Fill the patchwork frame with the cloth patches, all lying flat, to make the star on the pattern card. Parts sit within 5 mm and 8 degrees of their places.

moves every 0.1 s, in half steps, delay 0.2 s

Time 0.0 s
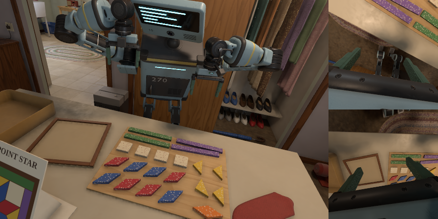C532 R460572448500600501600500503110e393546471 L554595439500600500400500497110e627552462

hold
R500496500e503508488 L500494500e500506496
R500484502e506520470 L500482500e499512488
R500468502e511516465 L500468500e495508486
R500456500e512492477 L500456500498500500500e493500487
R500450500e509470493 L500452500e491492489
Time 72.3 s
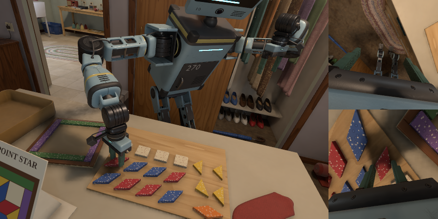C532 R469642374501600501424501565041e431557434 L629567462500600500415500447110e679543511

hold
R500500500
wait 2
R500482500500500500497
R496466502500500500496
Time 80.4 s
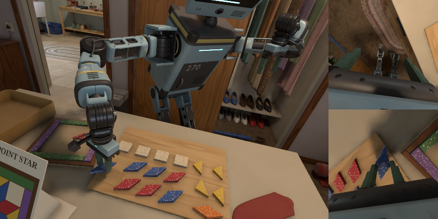C532 R459635362500600501417500556033e433556431 L629567462500600500415500447110e679543511

R429500591502470500500e452514601
R429502591502468500496e462514603
R427502591502468500509e470508602
R429502591502470500509e476504602
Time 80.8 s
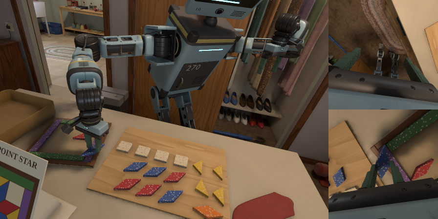C532 R444633381501600500407501537033e421559452 L629567462500600500415500447110e679543511

R431504587502472500500e485502595
R436508581500472500500e491500588
R444514570500476500500e496500572
R458514553500482500500e498496548
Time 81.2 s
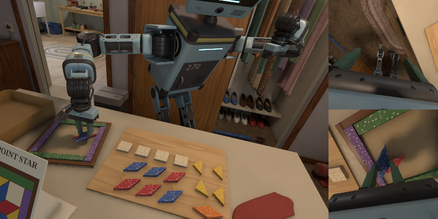C532 R429634400501600500401500515033e415560474 L629567462500600500415500447110e679543512

R473514536502488500500e500496528
R484512521502494500500e501500516
R493508510
hold
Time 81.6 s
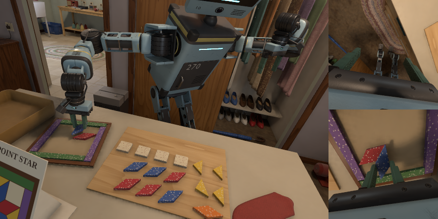C532 R420636412501600500400501501033e415559486 L629566462500600500415500447110e679542512

R500500500500500500500
hold
hold
hold
R498504500498500500500
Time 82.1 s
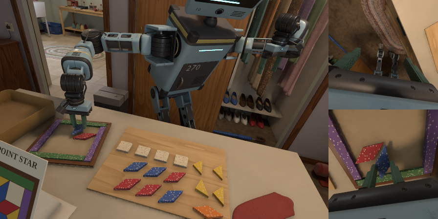C532 R419637413501600501400501500033e415560487 L629567462500600500415500447110e679543511

R498512498496500498500
R500522500
R500526500
R504518500
R508508499
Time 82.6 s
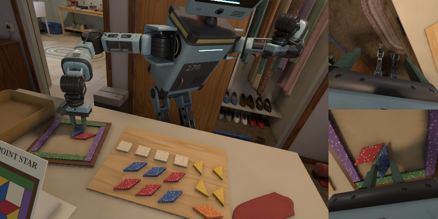C532 R419640413502600499400502500033e415560487 L629567462500600500415500447110e679543511

hold
hold
hold
R500500500500500500510
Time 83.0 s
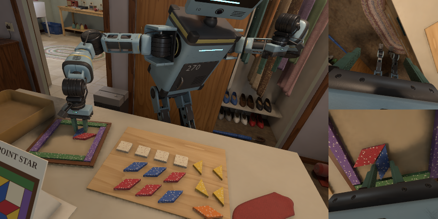C532 R420643413502600499400502500033e415561486 L629567462500600500415500447110e679543511

hold
hold
hold
hold
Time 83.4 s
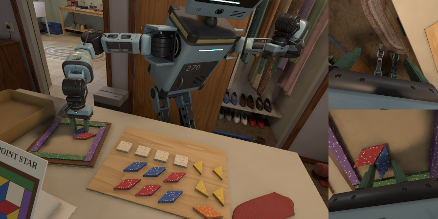C532 R420643413502600499400502500043e415561486 L629567462500600500415500447110e679543511

hold
R500484500
R502466498500498500508e500494506
R519466489500486500500e500498498
R540476477500472500500
R561482461502458500500
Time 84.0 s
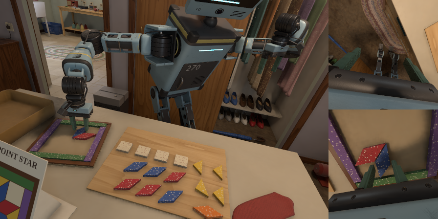C532 R420639413502600499400502499047e415560487 L629567462500600500415500447110e679543511

R576480450502448500500
R587490444502442500500e504496426
R591496443502438500500e508504422
R591500441500436500500e515500413
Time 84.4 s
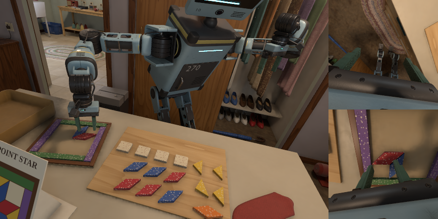C532 R432634405502600500404501471051e415558478 L629567462500600500415500447110e679544511

R591502443500438500500e521498409
R593500441502438500500e525494408
R593500441502436500500e535494404
R593500441500436500500e541494407
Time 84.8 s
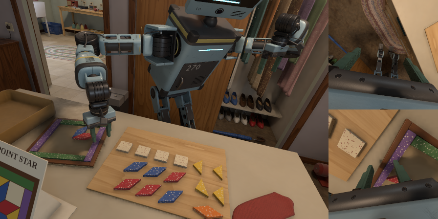C532 R451634393501600501427501431051e418558460 L629567462500600500415500447110e679543511

R591500443500438500500
R589502445500440500500
R582508448500444500500
R568514457500454500500
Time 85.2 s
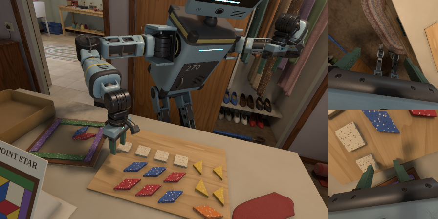C532 R471634381500600502467502406051e427557440 L629567462500600500415500447110e679543511

R553516466500462500500
R536514477500474500500
R521512488500486500500
R508506495
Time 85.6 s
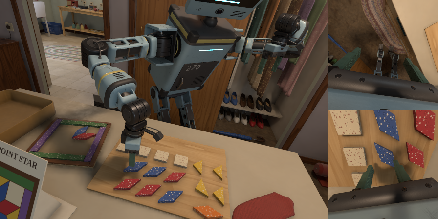C532 R486636372499600502503502400051e438556426 L629567462500600500415500447110e679543511

hold
hold
hold
R498516498498500498500
R498530498498500496497
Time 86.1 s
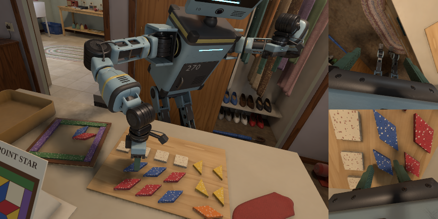C532 R489638370499600502509502400051e440557423 L629567462500600500415500447110e679543511

R498526498498500496500
R500512498498500498497
hold
hold
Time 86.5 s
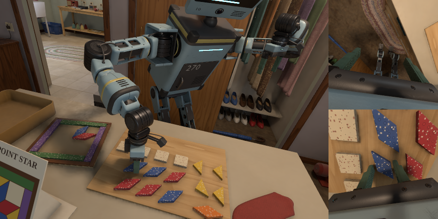C532 R488642370501600501509501400048e440557423 L629567462500600500415500447110e679543511

R500500500500500500497
hold
R500500500500500500497
hold
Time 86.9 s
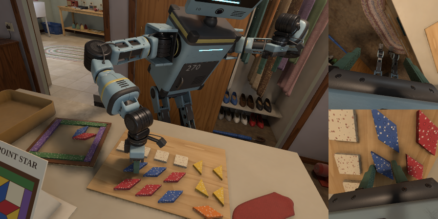C532 R488642370501600500509500400042e440558423 L629567462500600500415500447110e679543511

R500500500500500500497
hold
hold
R500500500500500500497
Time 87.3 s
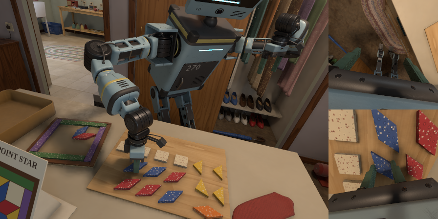C532 R488642370501600500509500400037e440558423 L629567462500600500415500447110e679543511

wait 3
R500482500
R496466502500502500500
R477464510500510500497
R452474520500520500496
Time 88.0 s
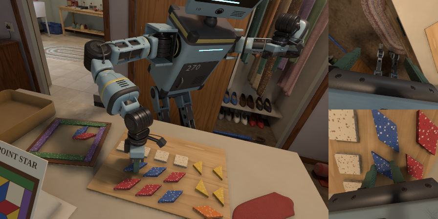C532 R488641370501600500509500400035e440557423 L629567462500600500415500447110e679543511

R423478530500530500509
R405480539500538500497
R392488544500544498496
R390496546500546500509e449510586 Le500500502
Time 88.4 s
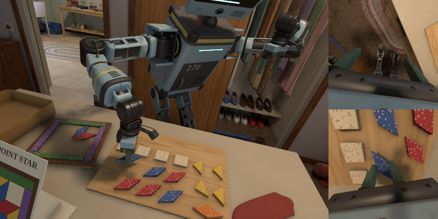C532 R479635373501600500495500400034e433556432 L629567462500600500415500447110e679543511

R386500547500548500509
R388502546500546500509
R390506546500544500500
R396508542500542500500e479506569
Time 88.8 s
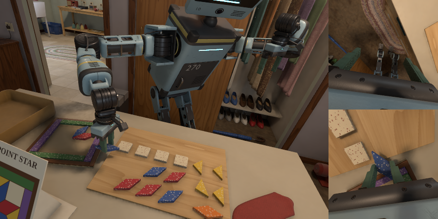C532 R455633383502600499462500407033e421558450 L629567462500600500415500447110e679543511

R413512535500536500500e486508555
R432516527500528500500e493506534
R454516519500518502500
R475510510500510502500
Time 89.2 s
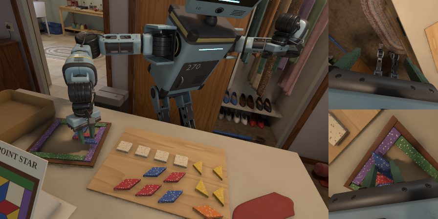C532 R434635391502600499436501423033e417559465 L629567462500600500415500447110e679543512

R492502503500504500500
hold
hold
hold
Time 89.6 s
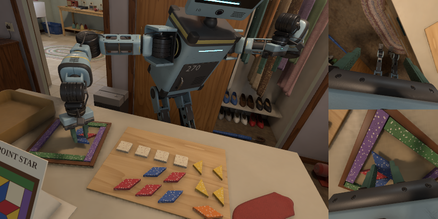C532 R427637394502600499429500429033e416559468 L629567462500600500415500447110e679544511

R500506500502500500500
R498512500
R498522498502500502500
R500526498
R502520502
